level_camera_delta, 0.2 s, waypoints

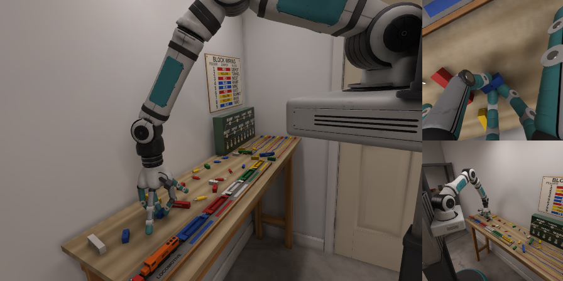R -186 350 588, 0 100 0, -95 0 32, 15, tips 0 -16 147, 111 -36 131, 9 13 147, -9 13 147, -110 -35 132. Base. Camera 370, -2 24 97, 100 9 0

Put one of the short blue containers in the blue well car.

R500499500500500500485t500503498i498501502m498497499r500499499l500499500 B500499500
